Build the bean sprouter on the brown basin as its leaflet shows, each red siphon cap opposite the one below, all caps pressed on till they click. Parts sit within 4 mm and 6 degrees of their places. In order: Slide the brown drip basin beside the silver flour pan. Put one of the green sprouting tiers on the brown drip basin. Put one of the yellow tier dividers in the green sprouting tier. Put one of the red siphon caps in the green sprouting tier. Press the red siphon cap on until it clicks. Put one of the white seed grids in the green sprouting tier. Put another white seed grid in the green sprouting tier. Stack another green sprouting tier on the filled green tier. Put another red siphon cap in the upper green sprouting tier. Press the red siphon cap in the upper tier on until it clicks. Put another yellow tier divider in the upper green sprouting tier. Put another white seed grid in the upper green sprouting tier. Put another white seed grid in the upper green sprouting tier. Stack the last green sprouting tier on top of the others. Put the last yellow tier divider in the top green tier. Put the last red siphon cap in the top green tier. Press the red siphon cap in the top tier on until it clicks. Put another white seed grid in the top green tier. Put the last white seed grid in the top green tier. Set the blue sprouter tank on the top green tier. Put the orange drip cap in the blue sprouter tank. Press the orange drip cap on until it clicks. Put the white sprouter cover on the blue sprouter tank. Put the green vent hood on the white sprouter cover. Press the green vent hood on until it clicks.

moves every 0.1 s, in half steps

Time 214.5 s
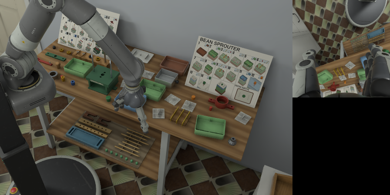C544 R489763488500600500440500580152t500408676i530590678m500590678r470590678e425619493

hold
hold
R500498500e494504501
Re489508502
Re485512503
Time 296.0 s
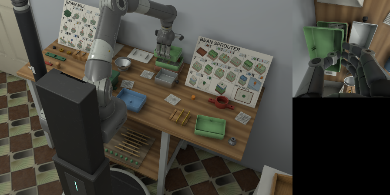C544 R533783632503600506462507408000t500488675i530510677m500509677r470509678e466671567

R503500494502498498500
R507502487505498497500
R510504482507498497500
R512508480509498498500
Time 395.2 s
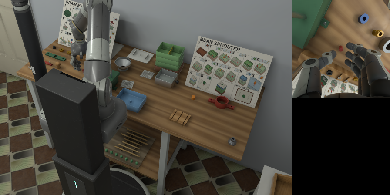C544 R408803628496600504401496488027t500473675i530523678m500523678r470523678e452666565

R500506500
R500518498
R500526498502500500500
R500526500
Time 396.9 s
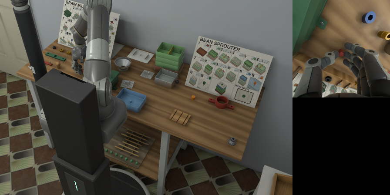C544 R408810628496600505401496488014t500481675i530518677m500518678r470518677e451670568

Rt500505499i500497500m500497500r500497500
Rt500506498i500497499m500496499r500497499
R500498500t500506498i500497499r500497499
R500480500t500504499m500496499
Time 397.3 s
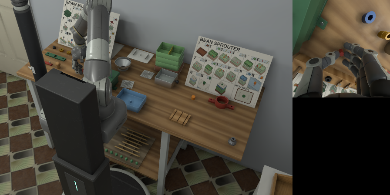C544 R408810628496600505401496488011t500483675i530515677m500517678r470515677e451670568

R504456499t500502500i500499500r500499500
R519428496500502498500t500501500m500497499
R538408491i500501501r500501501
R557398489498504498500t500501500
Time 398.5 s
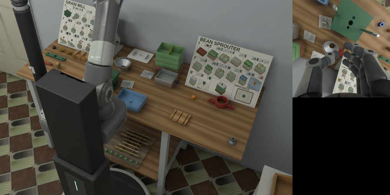C544 R454765622504600506400504503013t500481675i530516678m500517678r470516678e468641538

R628498503497512493500
R629496507499514494500
R631498509499514494500
R628498513500512492500t500501500
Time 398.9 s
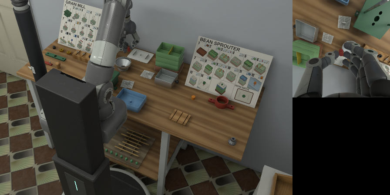C544 R479764624508600505401507512013t500481675i530516678m500517678r470516678e476643537

R629496519500514492500
R626496523499514494500
R625498526497512493500
R626498531498512491500
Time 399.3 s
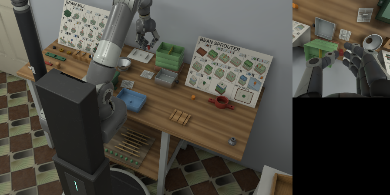C544 R511764629513599502403513523013t500481676i530516678m500517678r470516678e484650542

R625498537500514492500
R623502540499514494500
R620506542499512494500
R610516544499510494500
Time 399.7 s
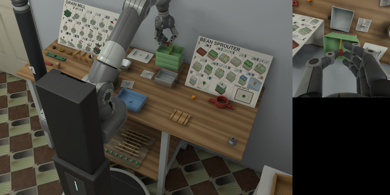C544 R538764638517598498407517532013t500481676i530516678m500517678r470516678e493664551

R592526538500510492500
R562532528
R533532517501502496500
R517522507
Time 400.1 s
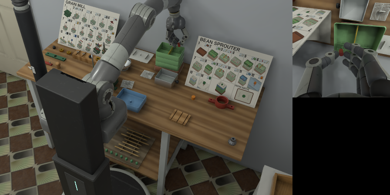C544 R553770644520598496409520537013t500481676i530516678m500517678r470516678e498680560

R507512505
R502502502502500498500
Rt500500501
Rt500500501
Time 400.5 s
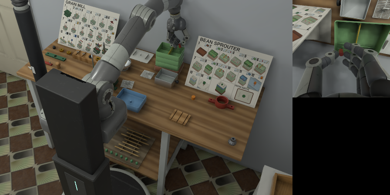C544 R554772645521598497409521537013t500481676i530516678m500517678r470516678e499681560

Rt500501500
R500502500t500501499
R500508500498502502500
R500516502496502501500
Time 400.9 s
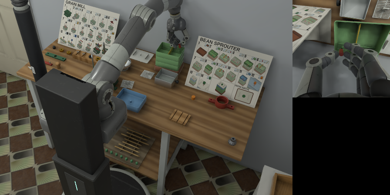C544 R554772645521598497410521537013t500481676i530516678m500517678r470516678e499682560

R500520502
R500516500
R500510500
R500510500
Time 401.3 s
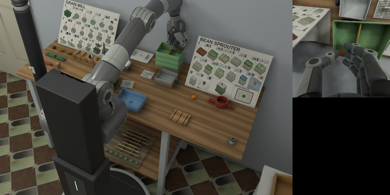C544 R554776645521598495410521537013t500481676i530516678m500517678r470516678e499685562

R500510500
R500508500
R500504500
hold
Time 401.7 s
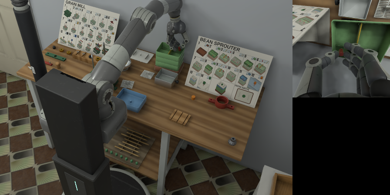C544 R554778645521598495410521537013t500481676i530516678m500517678r470516678e499686562

hold
hold
R498498500
Rm500499500
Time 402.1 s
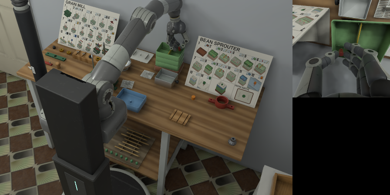C544 R554778645521598495410521537013t500481676i530516678m500517678r470516678e499685562

R498498502t500498500i500502500m500502500r500502500
R498496502t500497500i500503500m500503500r500503500
R498496502
R498492500i500502500r500502500
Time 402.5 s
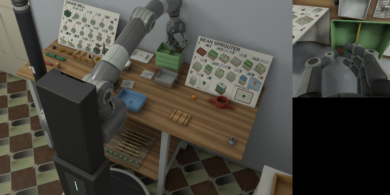C544 R554777645521598495410521537016t500480676i530518678m500519678r470518678e499685562

R503486496
R509480494500502498500i500501500r500501500
R514482492502502498500
R512488492502502498500
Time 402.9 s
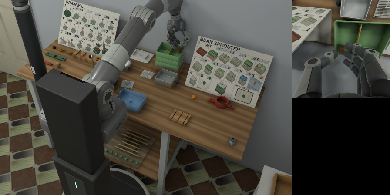C544 R555774644521598496410521538018t500478676i530519678m500520678r470519678e499683561

R507494493
hold
hold
hold
R500502500t500505500i500496500m500494500r500495500
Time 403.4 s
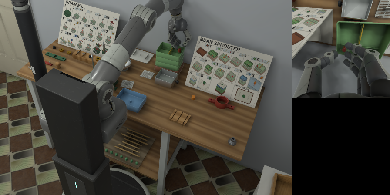C544 R556773644522598496410522539018t500478676i530519678m500520678r470519678e499682560

R500506500
R500508500i500496500
R500508500t500505500i500495500m500494499r500495500
R502506500t500505500m500494500r500495500
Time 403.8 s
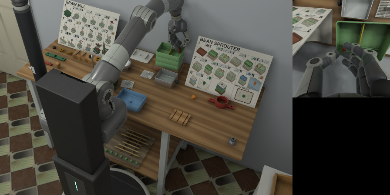C544 R556775644522598496410522539006t500484676i530514678m500513678r470513678e499683560

R500506500i500495500
R500506500t500505500i500495500m500495500r500495500
R500506500t500505500i500495500r500495500
R500508500t500501500i500499500m500499500r500499500
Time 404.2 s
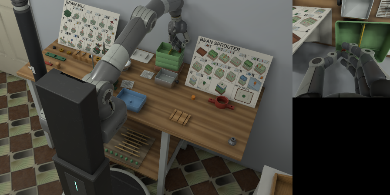C544 R557776644522597496410522539000t500488676i530509678m500509679r470508678e499683561

R500512500t500504498i500498499m500496498r500498499
R500516500t500503499m500496499
R500522498
R502526498
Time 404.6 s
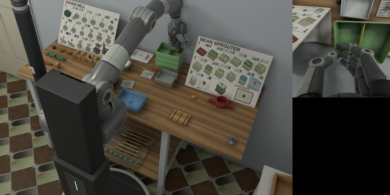C544 R556777644522597497411522539000t500488676i530508677m500506677r470507677e500684561

R502528498
Rm500500501
R505526497t500503498m500501501
hold
Rt500502498m500502501
R505524497m500502502
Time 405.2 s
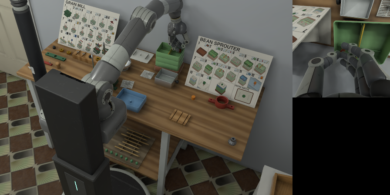C544 R556778644522597497411522539000t500487675i530508677m500506675r470507677e500684561

R505510497t500501499
R505494497m500503502
R504482499500500500500
R500474500
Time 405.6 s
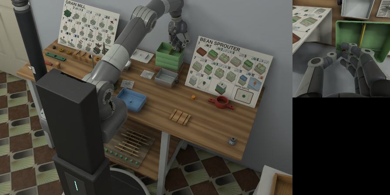C544 R557775644522597496410522539000t500487675i530508677m500509678r470507677e500683560

R498478500t500504499i500498500m500498500r500498500
R498488500t500506497i500497499m500497499r500497499
Rm500496499
Rt500503499i500499500m500498499r500499500
Rt500500501i500502501m500499500r500502501
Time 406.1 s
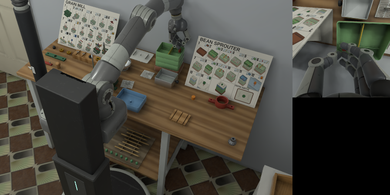C544 R556773644522597496410522539000t500489674i530505677m500509678r470505677e499682560

hold
R498498500
R483478491500508502500t500498500i500503501m500501500r500503501e500480488
R463460481501518504500t500494500i500507500m500506500r500507500e492456480
R434462463503534507500t500491500i500509500m500509500r500510500
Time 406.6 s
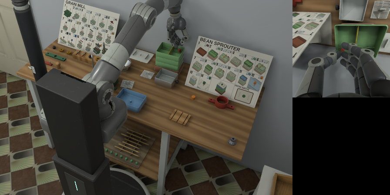C544 R553768642520598495413520545000t500487675i530509678m500511678r470508678e498677558

R408478451504546511500r500508500
R397490445506552511500
R395498443506554511500t500498501
R395504443506552511500m500499500
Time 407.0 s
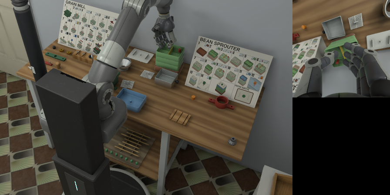C544 R531766630511599494435512575015t500480675i530516678m500518678r470516678e491659548

R395510443506552509500t500501500m500499500
R400526446508550510500t500501500
R408546449509546508500t500502500m500499500
R412562452507544507500
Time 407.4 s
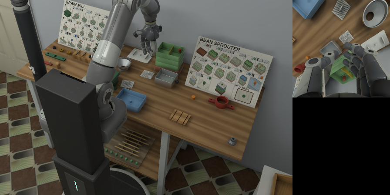C544 R509772617504600498467503594014t500480676i530516678m500517678r470516678e483648540

R412570452509544506500
R410572450509544504500
R412572450509544504500
R423574458509540504500
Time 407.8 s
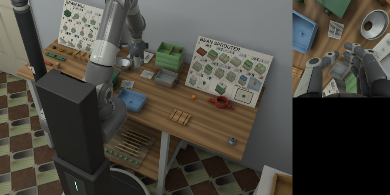C544 R491786608501600503497497600012t500481676i530516678m500517678r470516678e475645540

R436574465508532502500
R456564475506522501500
R474550487504512501500
R489528494
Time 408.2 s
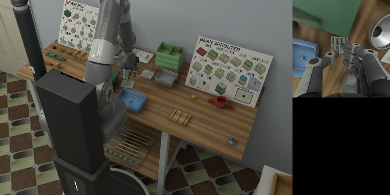C544 R479802601502600509519491598012t500481676i530516678m500517678r470516678e470648546

R496510497
R500500498500500500500
hold
R502502500
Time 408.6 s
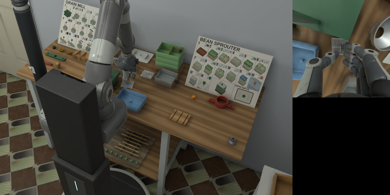C544 R478803601502600509519491598012t500481676i530516678m500517678r470516678e470648547

R500512500
R500522498
R500526498
R500524500
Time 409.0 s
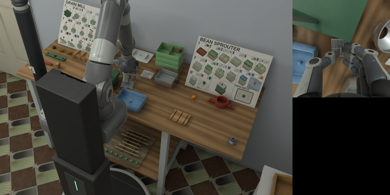C544 R478807601502600509519491598012t500481676i530516678m500517678r470516678e470651549

R500518500
R500514500
R500508500
hold
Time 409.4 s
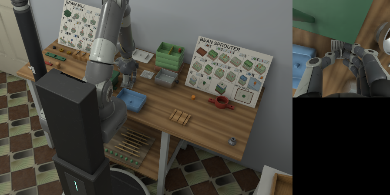C544 R478811601502600509519491598012t500481676i530516678m500517678r470516678e471653552

hold
Rt500504500i500497500m500496500r500496500
Rt500505500i500496500m500495500
Rt500505500m500495500r500495500
Rt500505500i500496500m500495500r500495500
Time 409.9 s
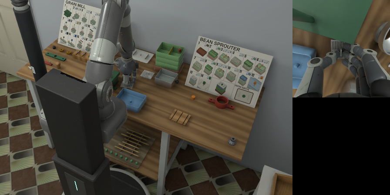C544 R478811601502600509519491598004t500485676i530513678m500513678r470513678e471653551

Rt500505500i500496500m500495500r500495500
Rt500501500i500496500m500498500r500495500
Ri500496500m500500499
Rt500503499i500501500m500497499r500500499
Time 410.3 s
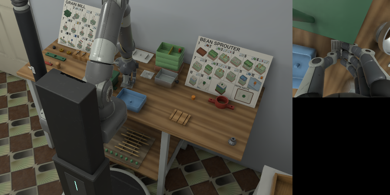C544 R478811601502600509519491598002t500486676i530509678m500512679r470507678e471653551

Rt500506497i500500499m500495498r500500499
Rt500509497i500499499m500494498r500499499
R500498500t500509496r500498499
R500482500506500499500t500508497m500493498
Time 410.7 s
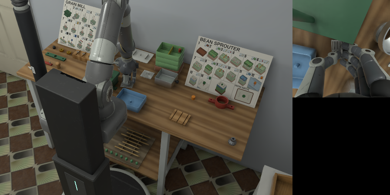C544 R478810601502600509519491598000t500489675i530508677m500512679r470506677e471653551

R498460498511500498500t500506497
R498432498m500492497
R504410501502498498500
R526406513500486500500
